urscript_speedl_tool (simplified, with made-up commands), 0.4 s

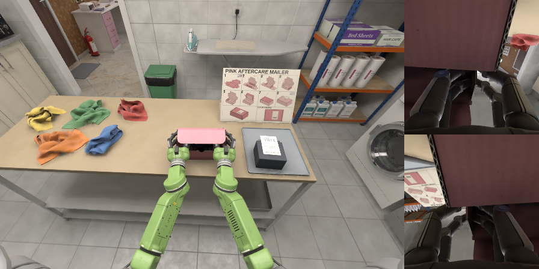R 101 584 545, 7 3 100, -99 -8 7, 0, tips 19 -12 145, 18 1 143, -18 6 143, -18 -8 146. L -105 583 546, -5 3 100, -100 8 -6, 0, tips 18 12 145, 18 -1 144, -18 -5 144, -18 9 146. Base. Head 0 46. Camera 1514, 0 72 69, 100 0 0

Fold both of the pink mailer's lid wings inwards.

right: speedl(in_tool([0.000, 0.000, 0.000, 0.00, 0.00, 0.00]), a=5)
right: rq_move(255)
right: set_thumb([-0.001, -0.003, 0.002])
right: set_index([0.000, -0.003, -0.003])
right: set_middle([0.000, 0.001, 0.002])
right: set_ring([0.000, 0.004, -0.003])
left: speedl(in_tool([0.000, 0.000, 0.000, 0.00, 0.00, 0.00]), a=5)
left: rq_move(253)
left: set_thumb([0.001, 0.028, 0.010])
left: set_index([-0.003, -0.046, 0.027])
left: set_middle([-0.003, -0.012, 0.003])
left: set_ring([-0.003, 0.065, 0.035])
set_base([0.000, 0.000, 0.000])
set_head([0.00, 0.00])
